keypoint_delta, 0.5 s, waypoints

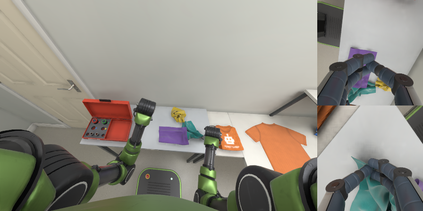R 370 831 291, 0 100 0, -68 0 -73, 0, tips 0 -5 145, 12 5 148, -12 6 147. L -63 629 357, 0 100 0, -10 0 100, 0, tips 0 2 144, 12 -2 146, -12 -2 146. Base. Camera 881, 0 81 59, 100 0 0

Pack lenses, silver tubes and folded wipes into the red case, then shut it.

R500500500t500521488i500481491m500483492 L534525499494501568504501429t500543502i500458501m500459501 B500500500
